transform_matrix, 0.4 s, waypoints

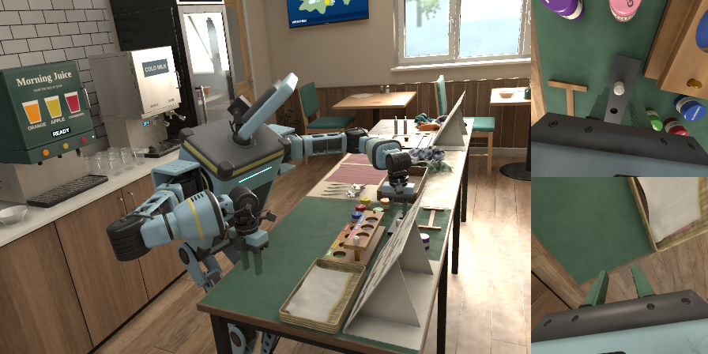R 400 -287 134, -1 -1 -100, 100 1 -1, 41. L 537 356 63, -1 0 -100, -97 -25 1, 34. Base. Camera 1185 -989 769, -66 67 -33, 74 66 -12
right matrix: -0.009 1.000 -0.007 0.400 1.000 0.009 -0.006 -0.287 -0.006 -0.007 -1.000 0.134; gripper: 0.041
left matrix: 0.251 -0.968 -0.009 0.537 -0.968 -0.251 0.000 0.356 -0.002 0.009 -1.000 0.063; gripper: 0.034
base: 0.000 0.000 0.000

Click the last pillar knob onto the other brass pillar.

right matrix: -0.009 1.000 -0.007 0.400 1.000 0.009 -0.006 -0.286 -0.006 -0.007 -1.000 0.134
left matrix: 0.250 -0.968 -0.008 0.538 -0.968 -0.250 0.001 0.356 -0.003 0.007 -1.000 0.031; gripper: 0.031
